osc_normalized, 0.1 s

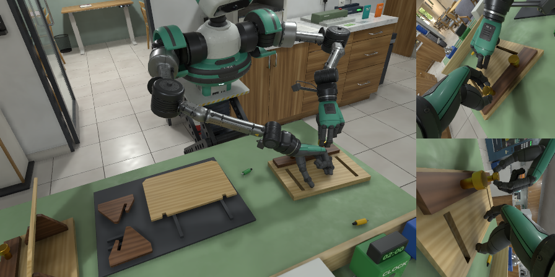R 619 57 35, 56 15 -81, -17 98 6, 67, tips 13 7 124, 23 88 125, 7 89 125, -10 41 65, -21 39 59. L 512 161 74, 0 1 -100, -87 48 1, 19, tips 15 -31 124, 23 -66 125, 6 -65 125, -10 -40 59, -21 -39 53. Base. Camera 1116 -506 665, -77 31 -55, 42 90 -8

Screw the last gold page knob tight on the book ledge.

[0.000, 0.000, 0.000, 0.000, 0.000, 0.000, -0.41, 0.000, 0.000, 0.000, 0.000, 0.000, 0.000, 0.000, 0.000, 0.000, 0.000, 0.000, 0.000, 0.000, 0.000, 0.000, 0.000, 0.002, -0.001, 0.001, -0.009, -0.251, 0.91, 0.000, 0.000, 0.000, 0.000, 0.000, 0.000, 0.000, 0.000, 0.000, 0.000, 0.000, 0.000, 0.000, 0.000, 0.000, 0.000, 0.000, 0.000]
